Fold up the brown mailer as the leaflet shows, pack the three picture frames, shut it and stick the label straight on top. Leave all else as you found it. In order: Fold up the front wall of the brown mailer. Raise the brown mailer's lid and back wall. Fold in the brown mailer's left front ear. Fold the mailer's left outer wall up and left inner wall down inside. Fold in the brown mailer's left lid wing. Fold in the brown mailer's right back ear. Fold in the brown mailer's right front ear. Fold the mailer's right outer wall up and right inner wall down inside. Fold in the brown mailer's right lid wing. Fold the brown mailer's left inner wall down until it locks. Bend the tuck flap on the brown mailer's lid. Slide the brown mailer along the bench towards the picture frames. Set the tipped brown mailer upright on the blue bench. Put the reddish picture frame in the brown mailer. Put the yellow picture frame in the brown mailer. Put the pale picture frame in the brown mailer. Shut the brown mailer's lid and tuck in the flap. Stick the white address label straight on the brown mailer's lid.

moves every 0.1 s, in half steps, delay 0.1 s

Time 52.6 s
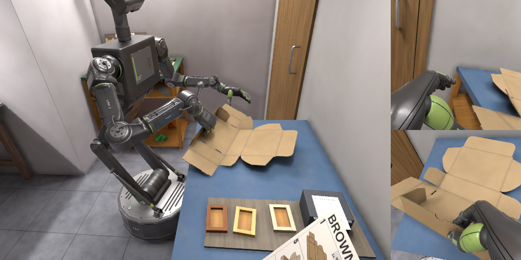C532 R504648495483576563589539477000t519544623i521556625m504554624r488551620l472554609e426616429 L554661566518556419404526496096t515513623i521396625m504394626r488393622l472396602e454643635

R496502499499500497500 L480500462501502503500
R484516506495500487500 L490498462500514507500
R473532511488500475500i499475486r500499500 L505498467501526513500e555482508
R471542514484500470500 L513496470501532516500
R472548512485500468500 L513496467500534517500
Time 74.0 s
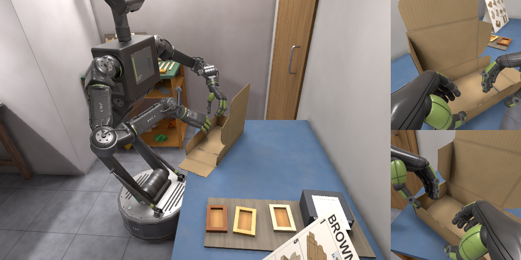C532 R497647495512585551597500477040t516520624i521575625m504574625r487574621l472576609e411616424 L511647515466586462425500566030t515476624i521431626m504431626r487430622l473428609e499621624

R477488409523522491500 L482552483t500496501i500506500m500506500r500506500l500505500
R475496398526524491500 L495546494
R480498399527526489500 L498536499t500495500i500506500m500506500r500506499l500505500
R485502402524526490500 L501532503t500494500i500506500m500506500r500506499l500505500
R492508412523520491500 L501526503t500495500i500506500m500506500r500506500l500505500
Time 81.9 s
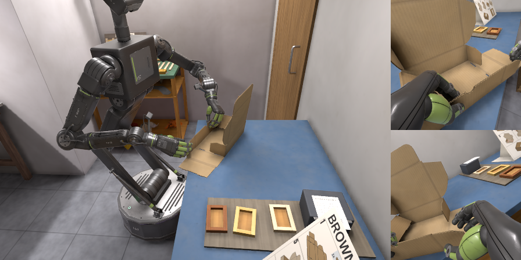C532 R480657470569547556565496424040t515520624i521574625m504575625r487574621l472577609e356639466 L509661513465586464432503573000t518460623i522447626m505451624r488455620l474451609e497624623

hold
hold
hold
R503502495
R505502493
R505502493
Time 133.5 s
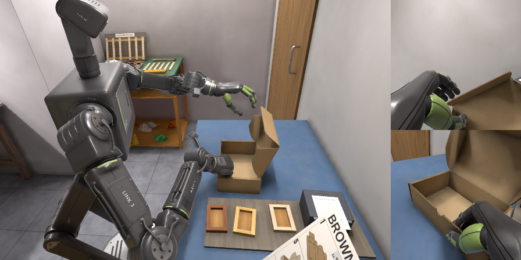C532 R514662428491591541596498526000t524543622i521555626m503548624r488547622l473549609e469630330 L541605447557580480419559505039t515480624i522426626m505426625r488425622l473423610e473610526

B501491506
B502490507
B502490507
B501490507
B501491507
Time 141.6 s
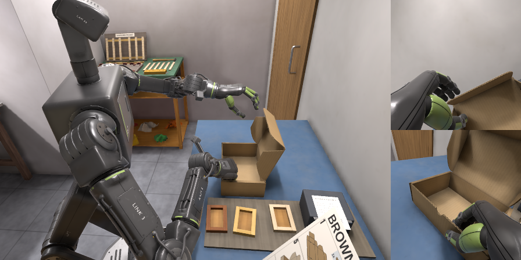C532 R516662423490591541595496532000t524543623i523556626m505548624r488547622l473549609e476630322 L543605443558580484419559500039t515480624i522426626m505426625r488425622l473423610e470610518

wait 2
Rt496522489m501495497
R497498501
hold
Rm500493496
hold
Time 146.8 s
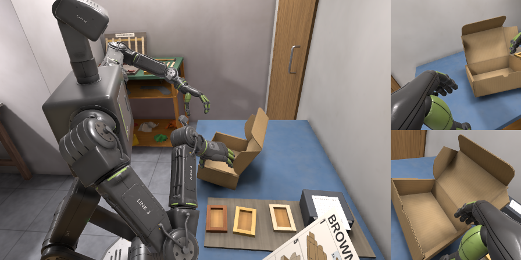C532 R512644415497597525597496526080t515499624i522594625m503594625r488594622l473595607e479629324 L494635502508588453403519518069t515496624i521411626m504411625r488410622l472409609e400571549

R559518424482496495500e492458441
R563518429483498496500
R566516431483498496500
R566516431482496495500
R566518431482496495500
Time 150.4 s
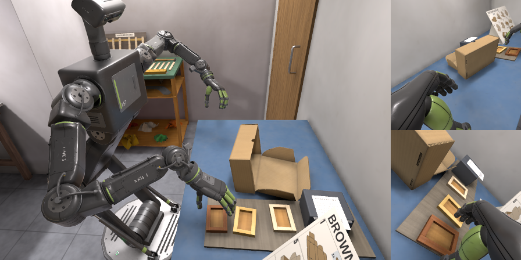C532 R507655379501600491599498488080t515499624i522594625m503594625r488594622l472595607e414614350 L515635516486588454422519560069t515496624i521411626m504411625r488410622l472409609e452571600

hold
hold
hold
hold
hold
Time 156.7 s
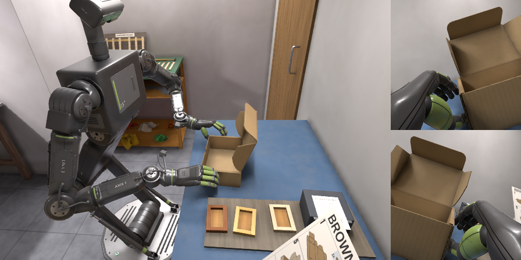C532 R505663418571567522570433476030t514528623i520575625m504572625r488575622l472577609e384646383 L518663482556566450426567506038t516479625i521425626m504426626r488425622l472423609e460626579

Rt501494501i501498500
Lt505503500
Rt501495500m500501500
R497502501 L500500500t505504500
R496500492i501499500 L502498508
R496498481t501497501 L504496519
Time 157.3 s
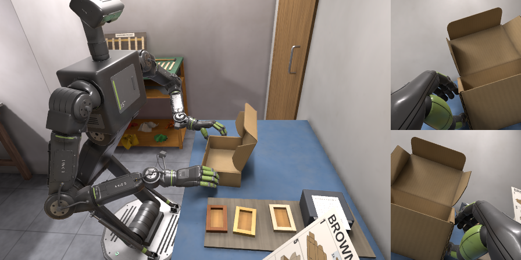C532 R505663418571567522570433476036t514523624i520575626m504574625r488575622l472577609e383646384 L518663482556566450426567506038t516479624i521425626m504426626r488425622l472423609e460626579

R493494471 L507494529t502506500i500497500m500496500r500497500l500496500
R490474454t500496500i500503500m500504500r500503500l500503501 L523480537502500501500t496515500i500485500m500485500r500485500l500485500
R489452442499500502500t500488500i500512500m500512500r500511500l500511500 L544462542502502504500t495513500i500486500
R496454442494500513500t500482500i500518500m500518500r500516500l500513499 L546456532509506511500
R505474450489500526500t500483500i500515500m500515500r500515500l500513497 L534464518518512520500
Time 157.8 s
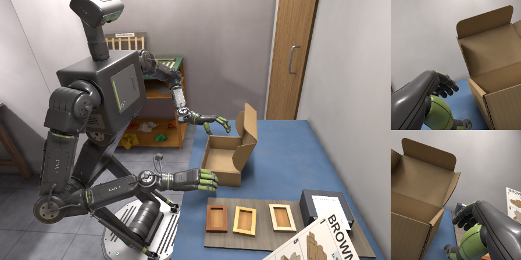C532 R503658409571567523571433477047t515516624i521578626m504579626r488579622l472582610e381640374 L523659490555567450425566506065t517493624i521413626m504414626r488413622l472410609e461618585

R511488456486500534500 L526472508522516525500
R510494461485500536500 L523474506521516526500t499500500
R509496462483500535500t500499500 L520474506521516526500
R507496461483500535500 L519474508521516526500
R507496461485500536500 L520474506521516526500
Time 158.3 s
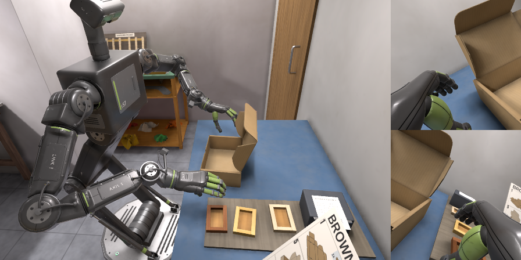C532 R504655395546588511589456485079t515500624i521593626m504594626r488594622l472595607e398617350 L530652494529587459415543530070t515496624i521411626m504411625r488410622l473410609e470599589

R510496461485500536500 L521474505521516526500
R512496462483500535500 L520474506521516526500
R510496464483500535500 L518476505521518526500
R509496465486500534500 L511482502515514517500
R509496465486500534500 L500490500
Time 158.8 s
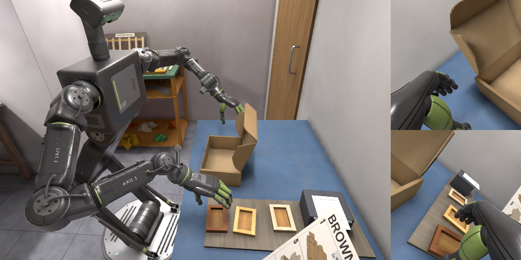C532 R506656385517598498598482489079t515500625i521593626m504594626r488594622l472595607e409611347 L535647496505596473413517547070t515496624i521411626m504411625r488410622l473410609e477591587

R504496476490500522500
hold
hold
R497498501500500500500
hold
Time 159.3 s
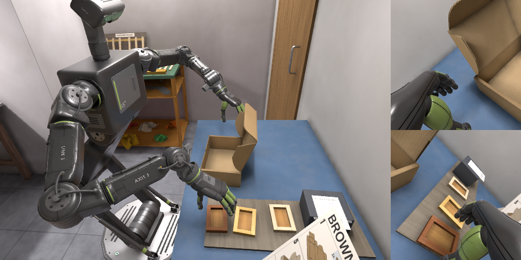C532 R507655380501600491599498490079t515500625i521593626m504594626r488594622l472595607e415609347 L535646496501597476414514549070t515496624i521411626m504411625r488410622l473410609e478590586

R500500500i500501500
R500528500t500504501i500499500m500499500
R501562503500498500500t500501500i501500500m500499500
R499568502t500504500i500499500
R497548501t500510500i500496500m500497499e498512506
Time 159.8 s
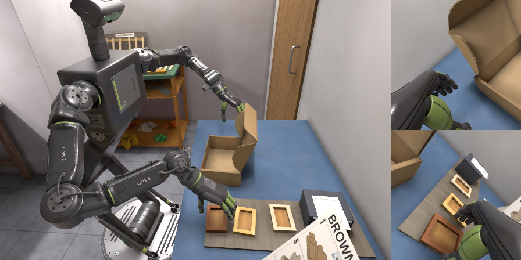C532 R507662380501600492600499490076t515502625i521593626m504593626r488594622l472595607e415611348 L535646496501597475414514549070t515496624i521411626m504411625r488410622l473410609e478590586

R498522499t500498500i500501500m500501500
R498506499i500502500m500501500
R497504501t500493499
hold
Rt500501500i500499500m500496500r500498500l500494502
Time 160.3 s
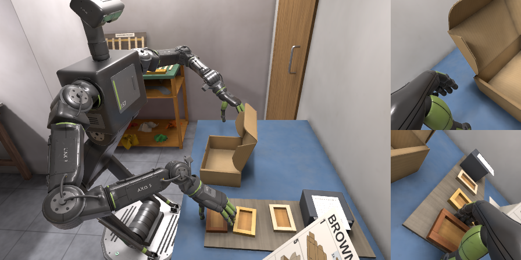C532 R507668380502600491600498491077t515501625i521592626m504593625r488594622l472595607e415613349 L535646496501597475414514549070t515496624i521411626m504411625r488410622l473410609e478590586

R501502498t500512500i500490500m500488500r500489500l500489502
R506500499m500488500l500490502
R506492499t500511500i500490500m500495500r500489500l500493500
R498480499t500501500i500502500m500499500r500500499l500499500
R496452499t500511500i500501500m500497499r500500499l500501500
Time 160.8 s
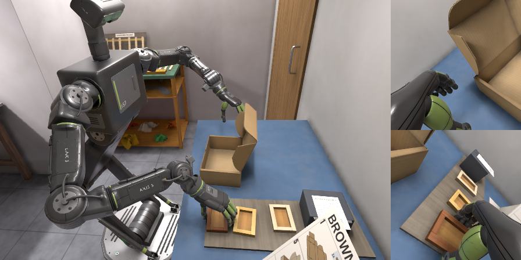C532 R508668380501600492600498491064t515506625i521585626m504585626r488585622l473583609e416613350 L535646496501597475414514549070t515496624i521411626m504411625r488410622l473410609e478590586

R493426500t500520499i500496500m500495499r500499500
R492412502t500522498i500491500m500493499r500497500
R490408500t500521498i500489500m501490499l500499500
R492436502500498500500l500498500
R496472499t499521497
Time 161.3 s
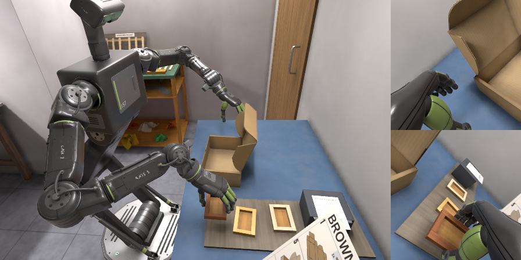C532 R507648380501600491600498491062t516509625i521586626m504586625r488586622l473584609e416606346 L535646496501597475414514549070t515496624i521411626m504411625r488410622l473410609e478590586

Ri500490499 L498498499
hold
R499498502
R494492520500490500500
R489484541500476500500
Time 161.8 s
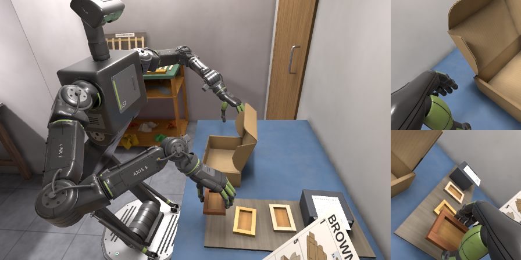C532 R507646380501600491600498492062t515509624i521586625m504585626r488586621l473582609e416605346 L535646496501597476414514549070t515496624i521411626m504411625r488410622l473410609e478590586

R486486556500466500500
R485492565500462500500
R484498566500462500500
R485498565500462500500
R488500564500460500500e518500505
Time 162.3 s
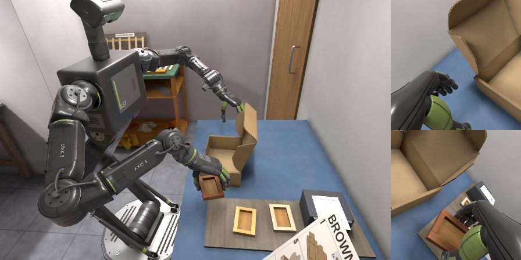C532 R504644394503600492598498521062t515509624i521586625m504585626r488586621l473582609e418606347 L535646496501597475414514549070t515496624i521411626m504411625r488410622l473410609e478590586

R492500565500460500500
R498500564500462500500
R503502563500462500500
R511502561500462500500
R514504561500462500500
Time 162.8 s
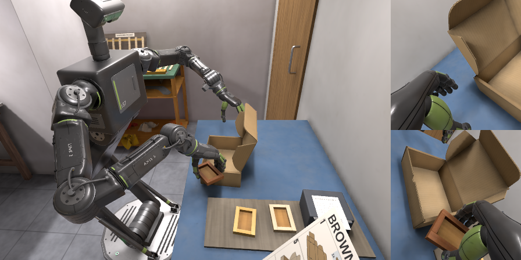C532 R503645412506600493584499554062t515509624i521586625m504585626r488586621l473582609e425607349 L535646496501597475414514549070t515496624i521411626m504411625r488410622l473410609e478590586

R519504561502462501500t498522498
R521504561503460499500
R524504560501460498500
R524506560500462500500
R524506560500462500500
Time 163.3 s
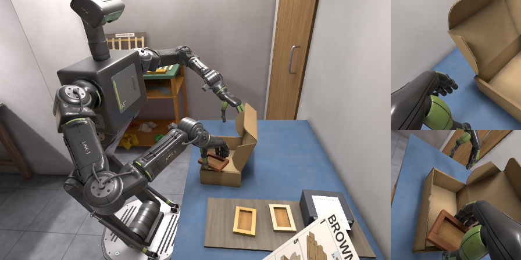C532 R509647429508600497559498581062t514508625i521585625m504585626r488586621l473582609e439610358 L535646496501597475414514549070t515496624i521411626m504411625r488410622l473410609e478590586

R525504559501462498500
R524506557501462498500
R524506557500462500500
R522526542498470499500
R522552520499484497500t501522497
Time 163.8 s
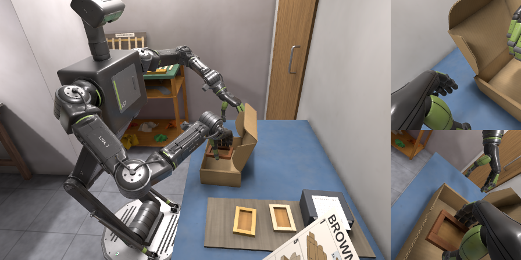C532 R516649445508600500526498596062t514508625i521585625m504585626r488586621l473582609e454611371 L535646496501597475414514549070t515496624i521411626m504411625r488410622l473410609e478590586

R517572504500494500500
R511578498
R504566498
R499546497e494516508
R498522499e499504502
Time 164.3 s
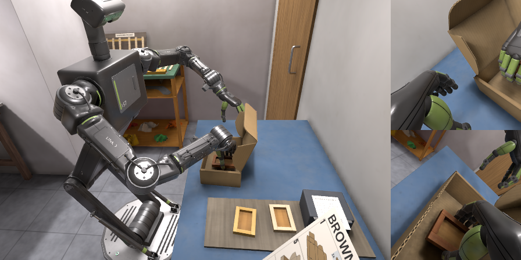C532 R520667448508600500519499598062t515508624i521585625m504585626r488586621l473582609e455618378 L535646496501597475414514549070t515496624i521411626m504411625r488410622l473410609e478590586

R497506498501500498500
R497506498
hold
R498498499500500500500
hold
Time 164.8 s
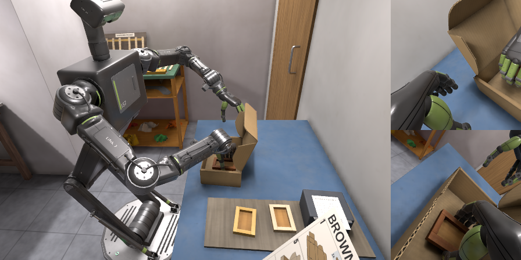C532 R520669448509600500519499598062t515508624i521585625m504585626r488586621l473582609e455618378 L535646496501597475414514549070t515496624i521411626m504411625r488410622l473410609e478590586

hold
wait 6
Rt500512499i499495500m500495499r501498500
Rt500501500i500499500m500499500r500499500
Rt500498500i500502500m500502500r500502500l500502500
Rt500497500i500504500m500504500r500504500l500505500
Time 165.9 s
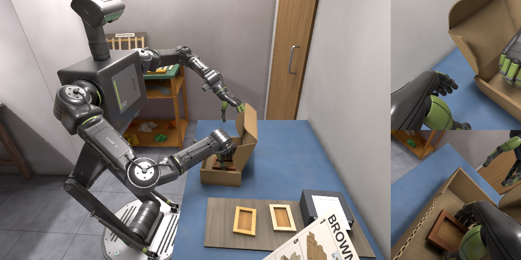C532 R520669448509600500519499598063t515507624i521585625m504585625r488586622l473582609e455618378 L535646496501597475414514549070t515496624i521411626m504411625r488410622l473410609e478590586

Rt500497500i500504500m500504500r500505500
Rr500502500
Rm500501500
hold
R496478499t500498500i500501500m500501500r500502500l500503499
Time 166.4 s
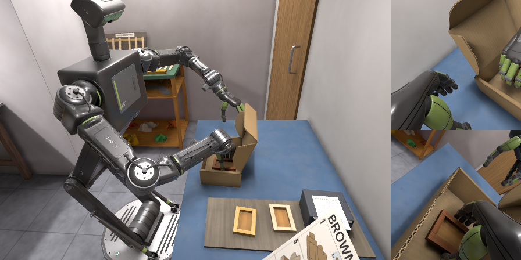C532 R520669448509600500519499598071t515503624i521590625m504590626r488590622l473587609e455618378 L535646496501597475414514549070t515496624i521411626m504411625r488410622l473410609e478590586

R494440498
R488410497500502500500t500497500i500503500m500504500r500504500l500505499
R478406493502506501500i500503500m500503500
R469426479502514501500
R464456454503526502500l500502499
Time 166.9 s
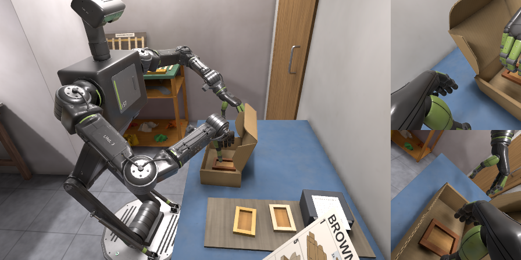C532 R516650446508600500524498597078t515500624i521593625m504593626r488594622l473593608e454611372 L535646496501597475414514549070t515496624i521411626m504411625r488410622l473410609e478590586

R465478435503534502500
R465488430503538502500
R465488430503540502500
R465488430505538503500
R467488431505538503500e435480450
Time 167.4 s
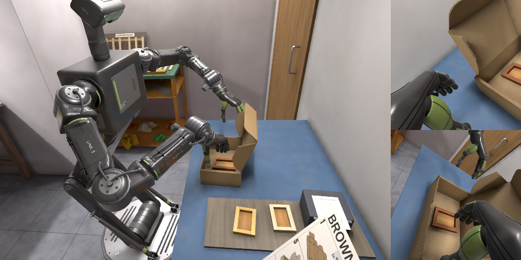C532 R507646428506600501556496583078t515500624i521593625m504593626r488594622l473592608e437610356 L535646496501597475414514549070t515496624i521411626m504411625r488410622l473410609e478590586

R467488431503538502500e436480456
R473488433503538502500
R482492434503538502500
R492496437503538502500
R503502439503538502500
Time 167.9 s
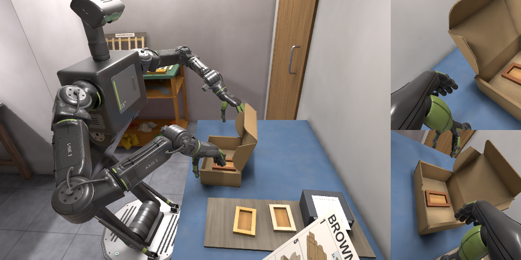C532 R502644412505600502579495561078t515500624i521593625m504593626r488594622l473592608e424606348 L535646496501597475414514549070t515496624i521411626m504411625r488410622l473410609e478590586

R516506441503538502500
R528510444503540502500
R539514447503540502500
R545516448503538502500
R551518450503538502500
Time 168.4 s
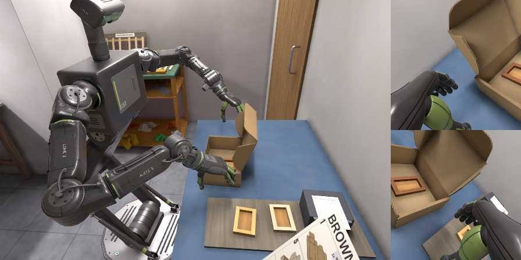C532 R509647396504600504596495528078t515500624i521593625m504593626r488594622l473592608e419606347 L535646496501597475414514549070t515496624i521411626m504411625r488410622l473410609e478590586

R552518448502538501500
R554518450503538499500
R551518450503538499500
R551518450503538502500
R552516448503538502500
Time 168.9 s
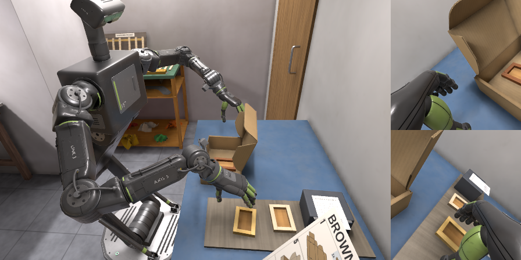C532 R525653381503600506599498489078t515500624i521593625m504593626r488594622l473592608e428611352 L535646496501597475414514549070t515496624i521411626m504411625r488410622l473410609e478590586

R543514459502532501500
R519506479
R503500495498504499500
hold
R496498502
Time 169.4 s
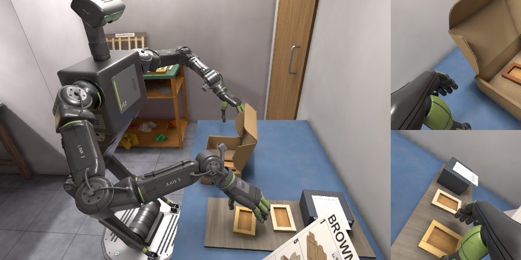C532 R531655376503600506597499474078t515500624i521593625m504593626r488594622l473592608e433612355 L535646496501597475414514549070t515496624i521411626m504411625r488410622l473410609e478590586

hold
R497502501i500501500m500501500l499503499
R498532499e499506504
R498564499e498518511
R498564499e498522513
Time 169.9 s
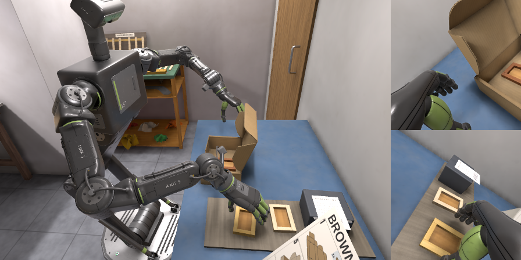C532 R531660376503600506597499475079t515500624i521594625m504594626r488594622l472595607e432613355 L535646496501597475414514549070t515496624i521411626m504411625r488410622l473410609e478590586

R497546501e499518509
R498520499
R497506501
hold
hold
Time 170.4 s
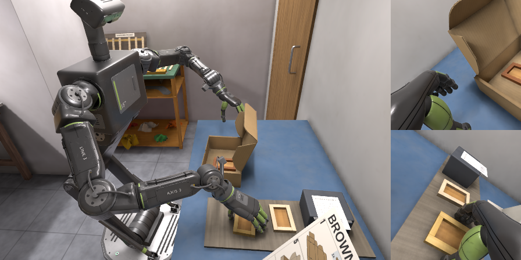C532 R531668376503600506597498475079t515500624i521594625m504594625r488594622l472595607e432616357 L535646496501597475414514549070t515496624i521411626m504411625r488410622l473410609e478590586

Rt500506501i500495500m500495500r500495500l500496502
Rt500514500i500488500m500488500r500488500l500489502
Rt500513500i500488500r500488500l500489502
R498502499t501512500i500495500m500494500r500495500
Rt501501500i500499500m500499500r499500500l500497500
Rt501509500i500496500m500499500r500499500l500498500
Rt501518500i500492500m500497500r500498500
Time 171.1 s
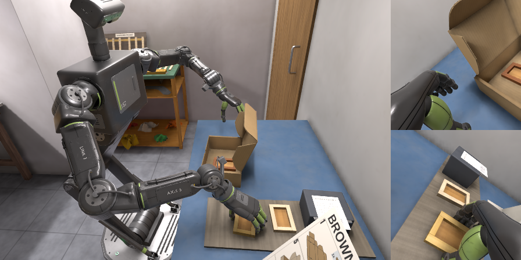C532 R531668376503600506597498475065t515505624i521585625m504584625r487584622l473582609e432616357 L535646496501597475414514549070t515496624i521411626m504411625r488410622l473410609e478590586

R497502501t501525498i500489499m500495499r501497500
hold
R497492501t501524498i500488499m500493499l500499500
R497478501
R496450499l500499500
R493424500
R490408500
